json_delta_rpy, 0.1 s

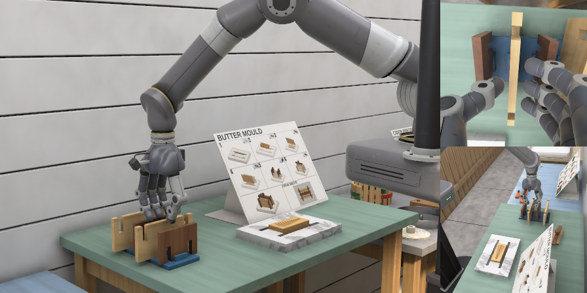R 499 429 120, 0 -1 -100, 98 20 0, 24, tips 0 -25 176, 30 22 178, 0 23 178, -30 22 178. Base. Camera -771 1083 533, 83 -53 -17, -54 -84 0

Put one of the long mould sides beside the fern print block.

{"arm": {"position": {"x": -0.2, "y": -0.1, "z": -5.6}}}
